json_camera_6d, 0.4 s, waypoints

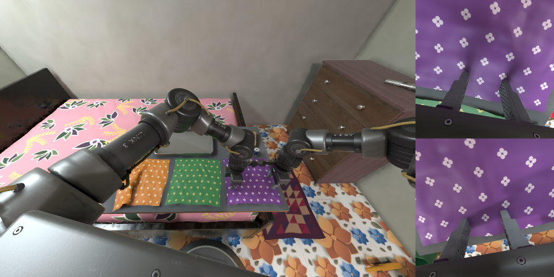R 315 211 686, -1 68 73, 0 -73 68, 47. L 120 213 683, 0 68 73, 0 73 -68, 47. Base. Head 12 47. Camera 1397, 0 -69 -73
{"right": {"position": [0.315, 0.211, 0.686], "rotation": [-1.000, -0.004, -0.004, 0.001, -0.730, 0.684], "gripper": 0.047}, "left": {"position": [0.120, 0.213, 0.683], "rotation": [1.000, 0.004, 0.000, -0.003, 0.730, -0.684], "gripper": 0.047}, "base": [0.000, 0.000, 0.000], "head": [0.214, 0.818]}

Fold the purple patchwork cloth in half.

{"right": {"position": [0.315, 0.212, 0.691], "rotation": [-1.000, -0.004, -0.004, 0.000, -0.729, 0.685], "gripper": 0.030}, "left": {"position": [0.120, 0.214, 0.689], "rotation": [1.000, -0.001, 0.005, 0.004, 0.728, -0.685], "gripper": 0.031}, "base": [0.000, 0.000, 0.000], "head": [0.214, 0.818]}
